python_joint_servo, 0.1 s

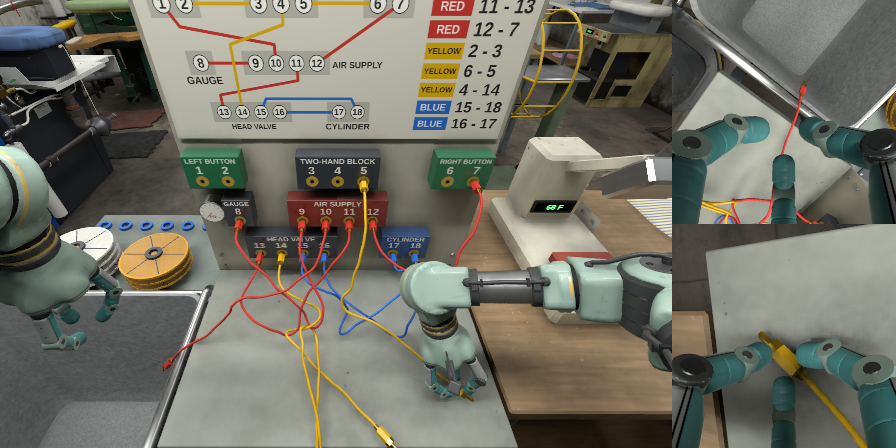R joints 73 33 -103 104 118 -117 59, 385 -226 906, -24 -34 -91, 51 75 -42, 22, tips 0 -19 147, 16 10 147, -17 10 146. L joints 88 70 -77 129 138 -131 -4, 373 359 1128, 5 13 -99, 34 93 14, 26, tips 0 21 146, 18 -10 146, -18 -11 146. Torso joints 490. Base. Head 0 40. Camera 111 1 1535, 76 0 -65, 0 -100 0
right.servo_j([1.281, 0.581, -1.805, 1.819, 2.058, -2.048, 1.027])
right.gripper.move(0.022)
right.move_thumb(0.000, -0.019, 0.147)
right.move_index(0.016, 0.010, 0.147)
right.move_middle(-0.017, 0.010, 0.146)
left.servo_j([1.533, 1.219, -1.339, 2.260, 2.401, -2.285, -0.061])
left.gripper.move(0.026)
left.move_thumb(0.000, 0.021, 0.146)
left.move_index(0.018, -0.010, 0.146)
left.move_middle(-0.018, -0.011, 0.146)
torso.move(0.490)
base.move(0.000, 0.000, 0.000)
head.move(0.002, 0.703)

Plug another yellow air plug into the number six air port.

right.servo_j([1.266, 0.578, -1.804, 1.809, 2.041, -2.041, 1.021])
right.move_index(0.017, 0.010, 0.147)
right.move_middle(-0.017, 0.010, 0.147)
left.servo_j([1.533, 1.220, -1.339, 2.261, 2.402, -2.286, -0.060])
left.move_index(0.018, -0.011, 0.146)
